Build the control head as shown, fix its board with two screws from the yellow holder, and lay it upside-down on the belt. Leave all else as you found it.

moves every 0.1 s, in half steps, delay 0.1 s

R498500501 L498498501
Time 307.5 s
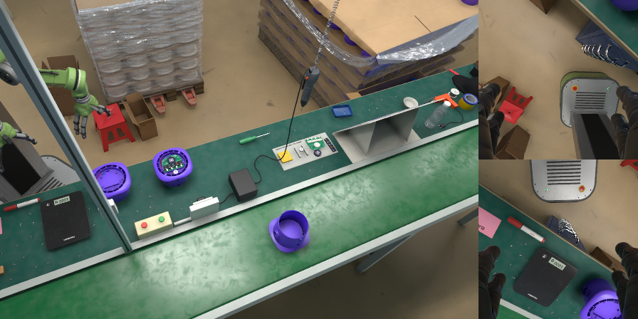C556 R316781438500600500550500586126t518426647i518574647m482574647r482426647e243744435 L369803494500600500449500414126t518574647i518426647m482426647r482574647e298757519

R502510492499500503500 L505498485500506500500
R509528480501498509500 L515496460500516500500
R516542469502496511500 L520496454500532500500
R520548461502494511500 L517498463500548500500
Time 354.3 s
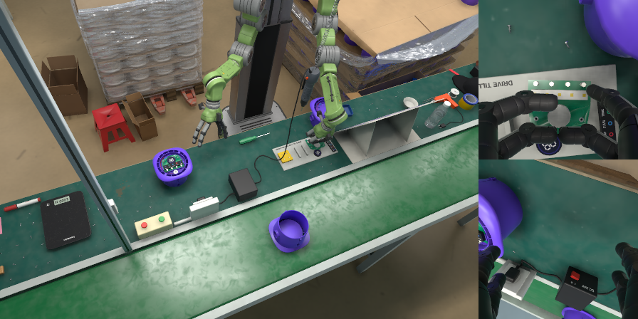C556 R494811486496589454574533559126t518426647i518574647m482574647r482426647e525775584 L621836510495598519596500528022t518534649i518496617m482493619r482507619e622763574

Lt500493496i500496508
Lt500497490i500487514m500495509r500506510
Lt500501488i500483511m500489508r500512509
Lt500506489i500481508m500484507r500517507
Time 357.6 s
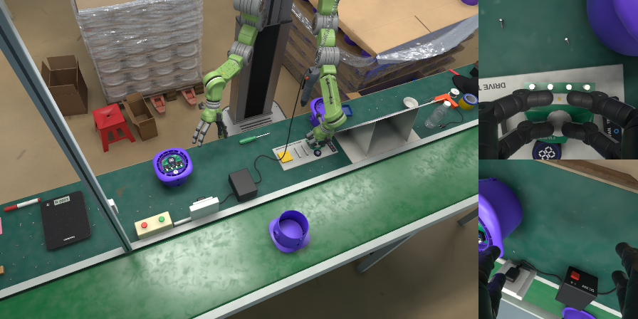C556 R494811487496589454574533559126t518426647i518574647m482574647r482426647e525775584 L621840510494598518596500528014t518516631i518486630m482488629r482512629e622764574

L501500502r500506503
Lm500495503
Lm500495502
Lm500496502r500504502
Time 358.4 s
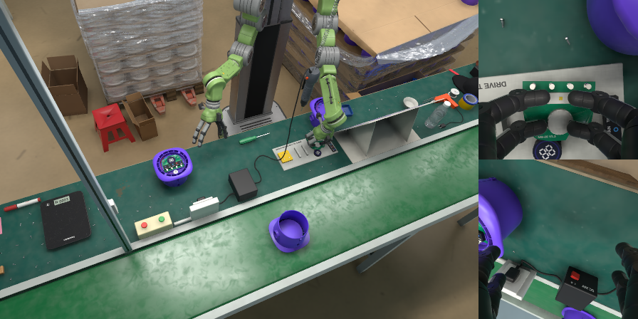C556 R494811486496589454574533559126t518426647i518574647m482574647r482426647e524775584 L621840510494598518596500528019t518518631i518483630m482479632r482518630e622764574

Li500491500r500514499
Lm500497499r500501499
Lt500501499m500501500r500495499
Lt500499499r500494500
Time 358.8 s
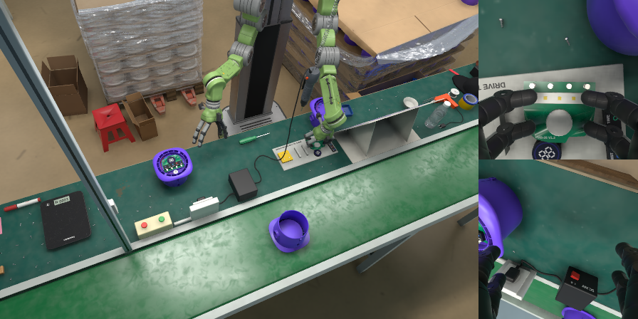C556 R494811486496589454574533559126t518426647i518574647m482574647r482426647e524775584 L621840510494598519596500528045t518531632i518470631m482468630r482535631e622764574

Lt500499499
hold
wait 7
L502500503
L502502506
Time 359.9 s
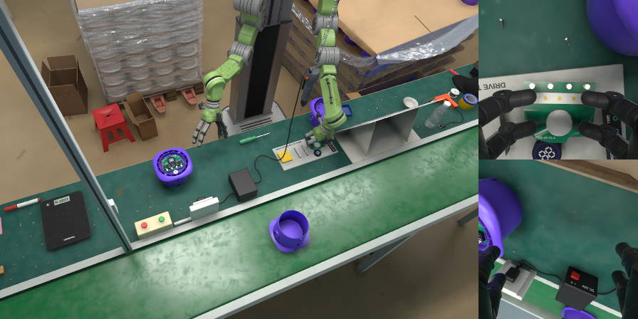C556 R494811486496589454574533559126t518426647i518574647m482574647r482426647e524775584 L621840510494598519596500528044t518530630i518470631m482470630r482530630e622764574

L502504506
hold
hold
L501502502t500495500i500504500m500504500r500496500
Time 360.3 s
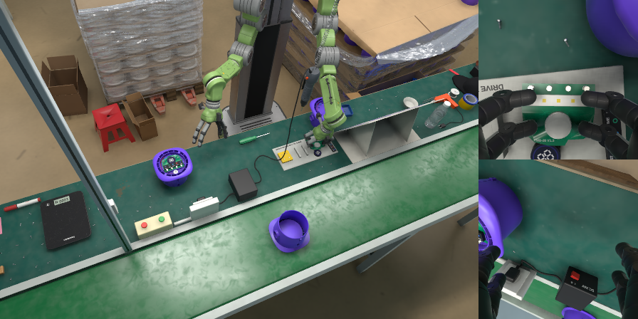C556 R494811486496589454574533559126t518426647i518574647m482574647r482426647e524775584 L621841510494598519596500528044t518530630i518470631m482470630r482530630e622765575

Lt500490500i500510500m500509500r500491500
Lt500488500i500512500m500512500r500488500
Lt500491500i500511500m500511500r500489500
Lt500495500i500505500m500504501r500496501
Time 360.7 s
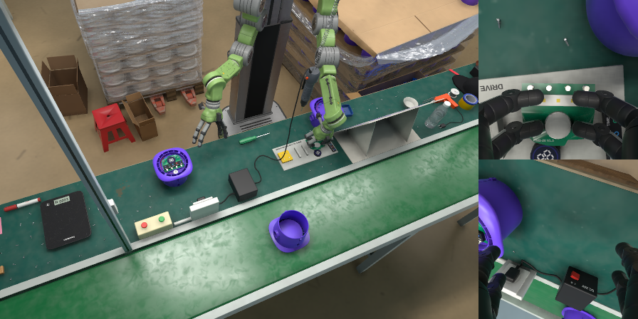C556 R494811486496589454574533559126t518426647i518574647m482574647r482426647e524775584 L622841510494598519596500528022t518518631i518481631m482479630r482521630e622765575

Lt500507500i500501499m500501500r500499500
Lt500506499i500503498m500505498r500495498
hold
Lm500505498r500495498
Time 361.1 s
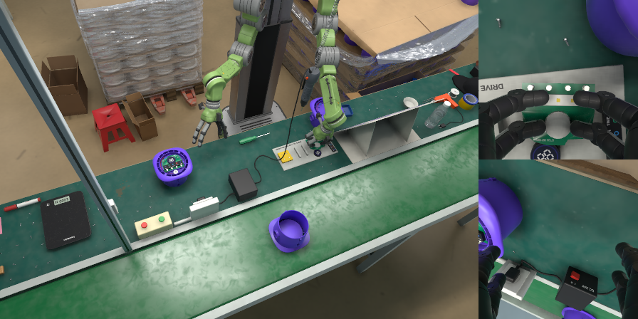C556 R494811486496589454574533559126t518426647i518574647m482574647r482426647e524775584 L621841510494598519596500528023t518523630i518484629m482479630r482521630e622765575

Li500501499
hold
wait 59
L500470504
L500436504
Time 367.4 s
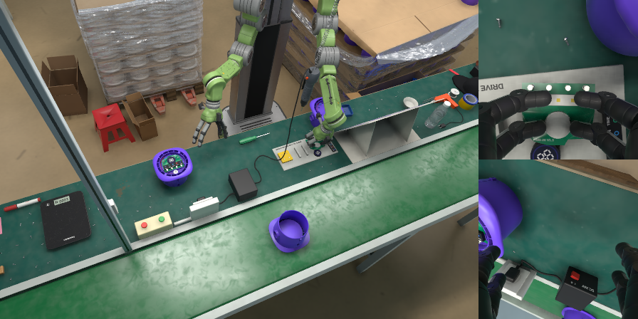C556 R494811486496589454574533559126t518426647i518574647m482574647r482426647e524775584 L621840510494598519596500528022t518523630i518485628m482480630r482521630e622764575

L501410502t500499500m500505498r500495498
L501398502t500499499i500501499m500506497r500494497
L503392505500494500500t500498499i500502499m500507497r500493497
L504398510501484502500t500498499i500503499r500492497
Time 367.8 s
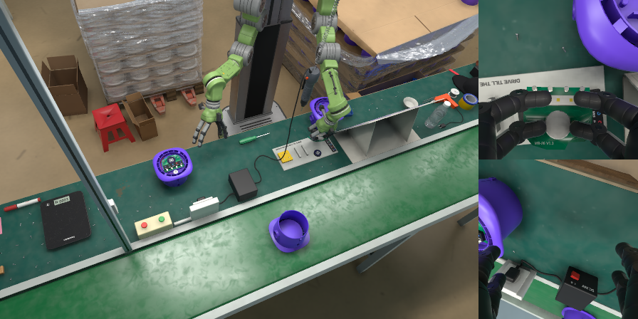C556 R494811486496589454574533559126t518426647i518574647m482574647r482426647e524775584 L621821510494598518596500528021t518522629i518486628m482480630r482520630e622756577

L508426521501466502500t500498499i500503499m500508496r500491496
L511454529501448502500i500503499m500509496
L513478535501442502500t500498499i500503498m500510495r500490495
L514490534501440502500i500503499m500511495r500489495
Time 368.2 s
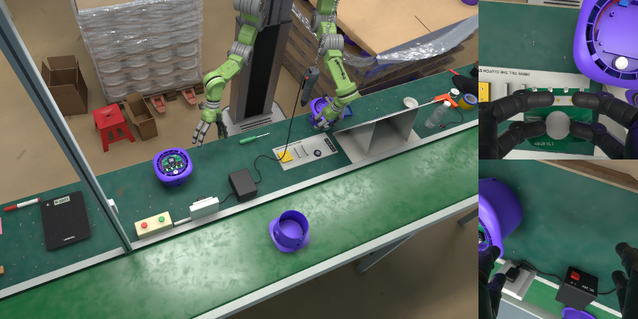C556 R494811486496589455574533559126t518426647i518574647m482574647r482426647e524775584 L623808514490598515587501550016t518520628i518488627m482480630r482520630e624751582

L514496534499440503500t500498499m500512494r500488494
L512496533498440501500i500502499m500513494r500487494
Re500498500 L512498533500440500500t500498499i500503498m500514493r500486493e504518547
Re500496500 L512498533499442503500e502532544
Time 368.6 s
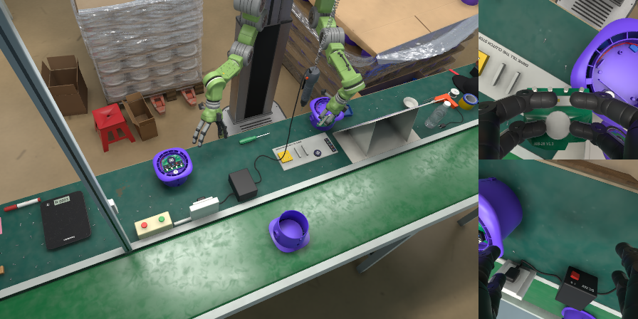C556 R494811486496589454574533559126t518426647i518574647m482574647r482426647e524774584 L625806521483598506551503586011t518518627i518492626m482480630r482520630e625752595

L512498533499442503500t500498500i500503499m500515492r500485492
L512496533498442501500t500498500m500516492r500484492
L510498531498442501500
L508500528498442501500
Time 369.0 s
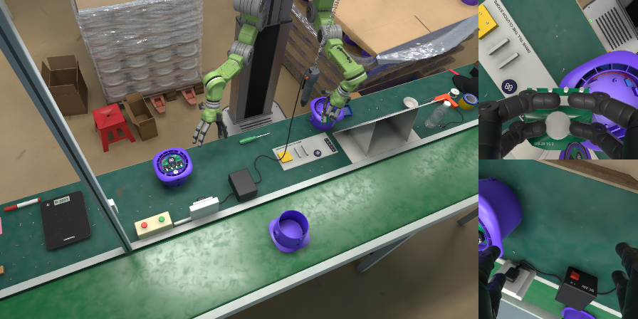C556 R494811486496589455574533559126t518426647i518574647m482574647r482426647e525774584 L628806528481598497509505599005t518516627i518495624m482480630r482520630e625755606

L507500526498440501500m500515492r500485492
L509500525498440501500t500501501i500499501m500514493r500486493
L508502523499442503500i500498501
L506502525499442503500t500502501m500513494r500487494
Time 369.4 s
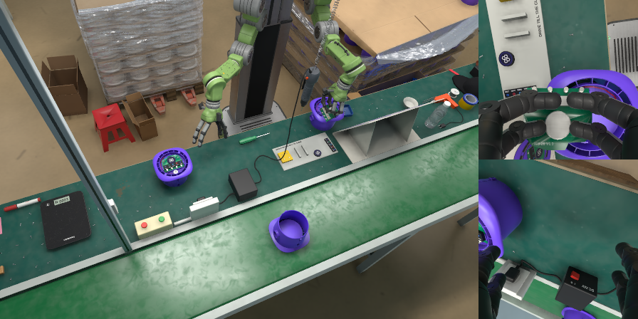C556 R494811486496589454574533559126t518426647i518574647m482574647r482426647e525774584 L630806532483598488470506595005t518515627i518495624m482480630r482520630e624759614

L506500525498442501500i500498501
L506500525500442500500m500512494r500488494
L506500525500442500500r500487494
L505502523498442501500t500500499i500500499m500513493
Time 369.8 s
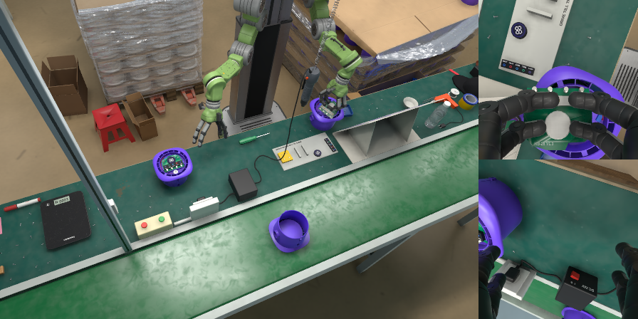C556 R494811486496589454574533559126t518426647i518574647m482574647r482426647e524774584 L631806537490598480428506569009t518517628i518493625m482480630r482520630e622762624

L505502523498440501500i500501499m500514493r500486493
L505500523498440501500t500499499
L507500522497442499500i500502499m500515492r500485492
L507502522497442499500t500498500m500516492r500484492
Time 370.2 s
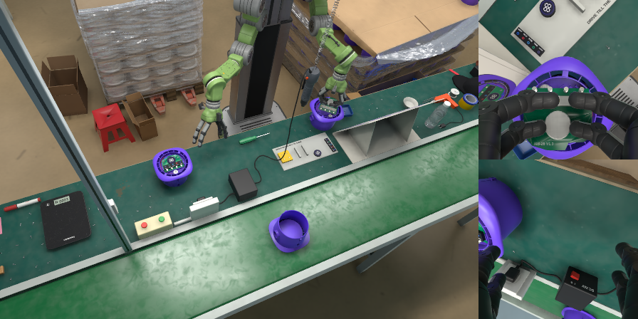C556 R494811486496589454574533559126t518426647i518574647m482574647r482426647e524774584 L633807542499597476405506530008t518517627i518493625m482480630r482520630e620763631

L505502523498444501500t500499500
L504506521498448501500m500515492r500485492
L504518517498456501500
L504530514498468501500t500501500i500499501m500514493r500486493
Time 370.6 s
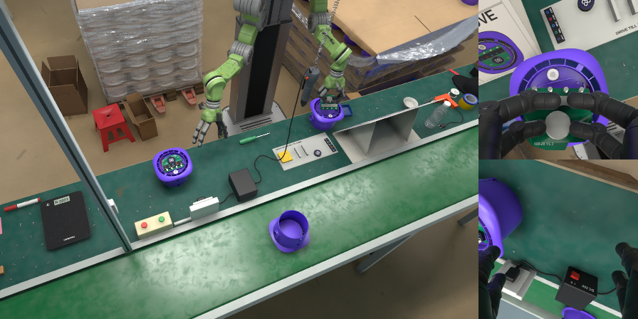C556 R494811486496589454574533559126t518426647i518574647m482574647r482426647e525774584 L634808546508597476401506490005t518516627i518494624m482480630r482520630e619763636

L503536508500482500500
L502536503
L501522502m500513493r500487493
Li500499500
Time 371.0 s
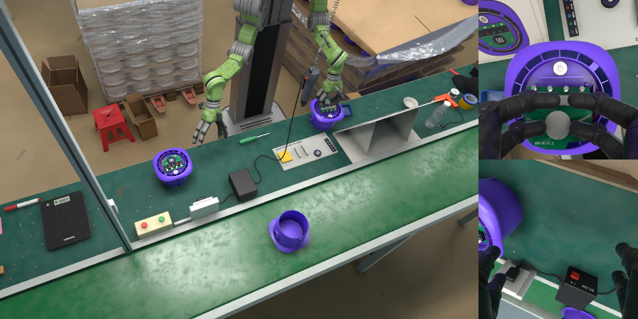C556 R494811486496589454574533559126t518426647i518574647m482574647r482426647e525774584 L635815547511597478403506478007t518516627i518494625m482480630r482520630e619765637

hold
Lr500487494
hold
L498496501m500514493r500486493
L498494501i500501500e500504500
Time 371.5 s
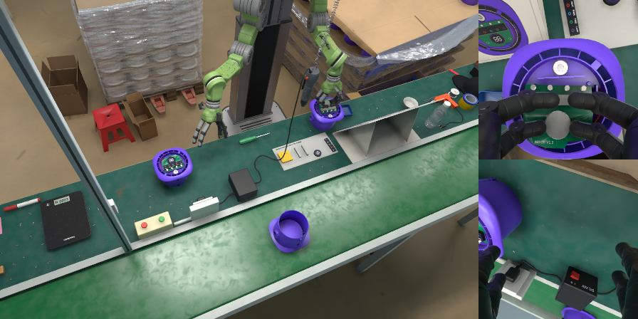C556 R494811486496589454574533559126t518426647i518574647m482574647r482426647e525774584 L635816547511597477403506478008t518516627i518493625m482480630r482520630e619765637

Re500502500 L500492500500498500500e501510497
Re500498500 L501492497498496501500e501512494
L501494494497496499500
L500498496499494498500
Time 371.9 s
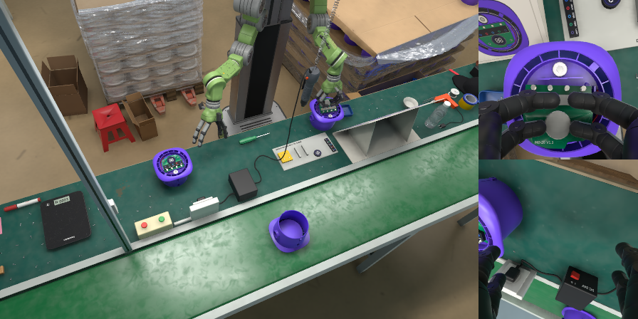C556 R494811486496589454574533559126t518426647i518574647m482574647r482426647e524774584 L635814546511597477403505477007t518516627i518494625m482480630r482520630e619767636

L498500494
L498500494498496501500i500499500
hold
hold
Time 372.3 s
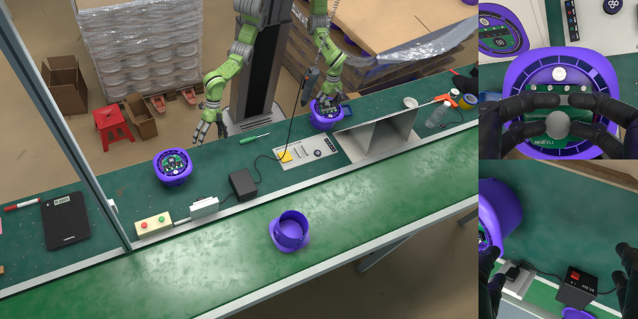C556 R494811486496589454574533559126t518426647i518574647m482574647r482426647e525774584 L635814545512596476404505473007t518516627i518494625m482480630r482520630e620767635

hold
L501502502i500501500
L501504502
L501504502
L499504503500498500500
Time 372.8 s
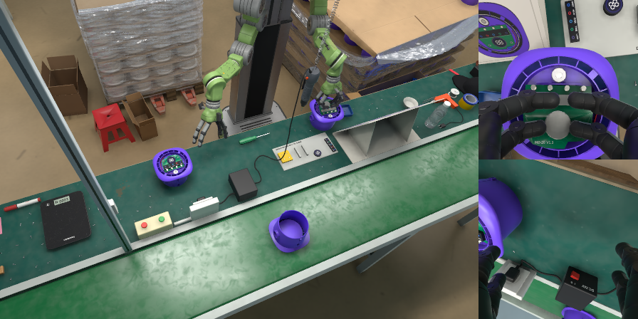C556 R494811486496589454574533559126t518426647i518574647m482574647r482426647e525774584 L635815545512596476404505473007t518516627i518494625m482480630r482520630e620767635

L499504503
L499504506i500499500
L499506506499500498500
L499506506
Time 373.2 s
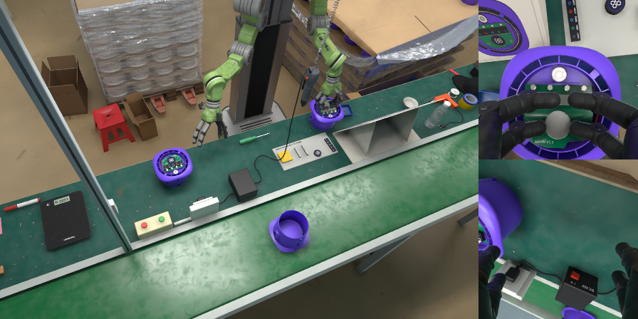C556 R494811486496589454574533559126t518426647i518574647m482574647r482426647e525774584 L635816545512596476404505472007t518516627i518494625m482480630r482520630e620767636

L499506503
L499506503500498500500
L499504503i500501500
L499504503
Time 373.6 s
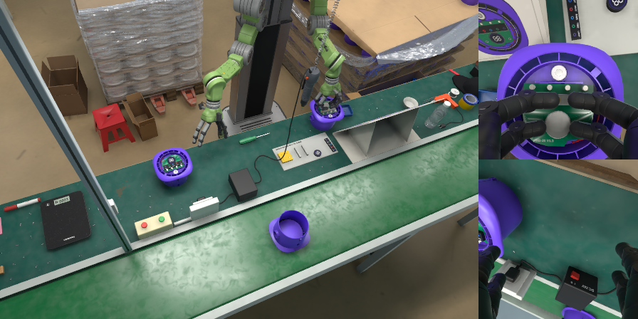C556 R494811486496589454574533559126t518426647i518574647m482574647r482426647e525774584 L634818545513596476404506471007t518516627i518493625m482480630r482520630e620768636

L499504503
L499502503
hold
Li500499500
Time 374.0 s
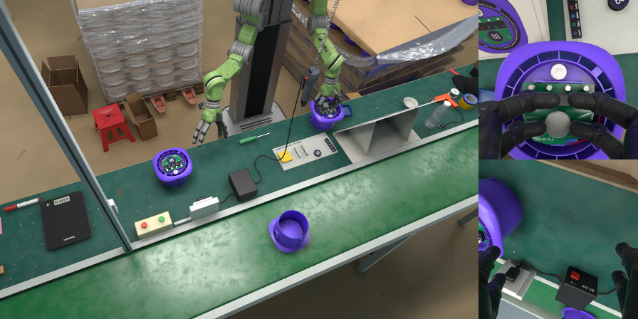C556 R494811486496589454574533559126t518426647i518574647m482574647r482426647e525774584 L634818545513596476404506471007t518516627i518494625m482480630r482520630e620768637

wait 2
L501500502
L501500502499502503500e499506498
L501502502i500501500
L501502502497500502500
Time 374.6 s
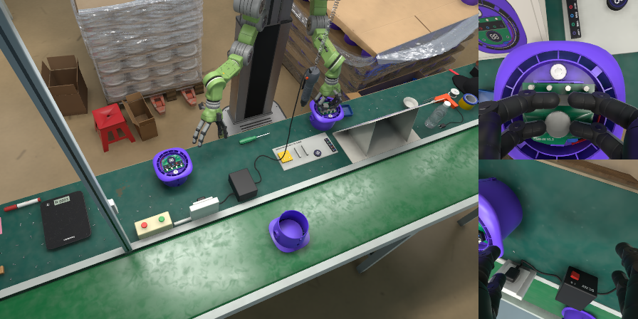C556 R494811486496589454574533559126t518426647i518574647m482574647r482426647e524775584 L634819545512596476404505472007t518516627i518493625m482480630r482520630e619769636

L501502502495498503500
L500502504495500503500
L500502504497500502500
L499502503497500502500i500499500
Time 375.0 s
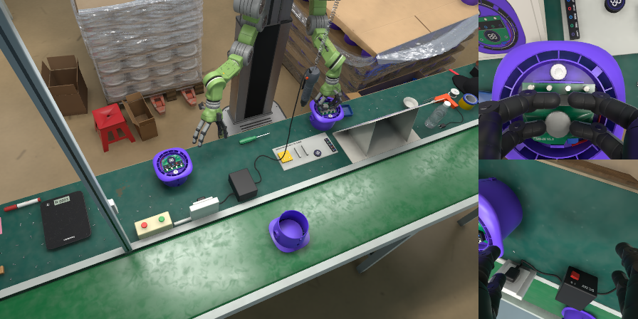C556 R494811486496589454574533559126t518426647i518574647m482574647r482426647e524775584 L634819546510596473404502472007t518516627i518494625m482480630r482520630e619769638

L501504502
hold
L500504504
Li500501500
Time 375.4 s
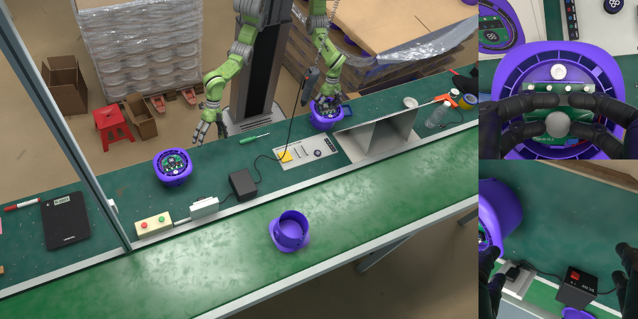C556 R494811487496589454574533559126t518426647i518574647m482574647r482426647e524775584 L634819546509596472404501472007t518516627i518493625m482480630r482520630e619769639

Le501526494
Le501526494
hold
hold
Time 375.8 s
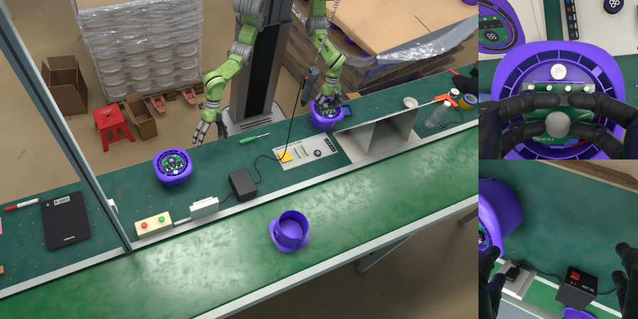C556 R494811486496589454574533559126t518426647i518574647m482574647r482426647e524775584 L634819546509596472404501472007t518516627i518494625m482480630r482520630e619772639

L501500502
Li500499500
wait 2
Lt500500501
Lt500502502i500496502m500510495r500490495
Lt500508502i500487504m500501498r500499498
Lt500512503i500479505m500493500r500507500
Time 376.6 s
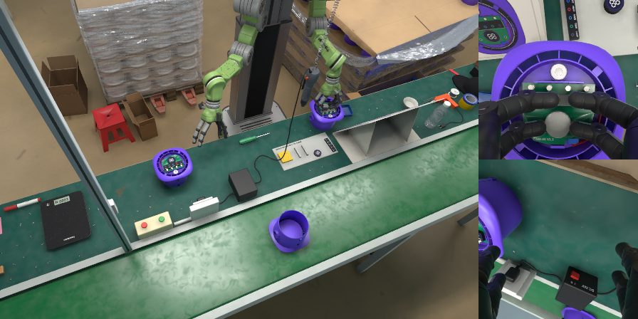C556 R494811486496589454574533559126t518426647i518574647m482574647r482426647e524775584 L634819546509596472404501472013t518519628i518490626m482480630r482520630e619772638

Lt500511503i500481505m500490501r500510501
Lt500506501i500487502
Lm500495501r500505501
Lt500501500i500498500
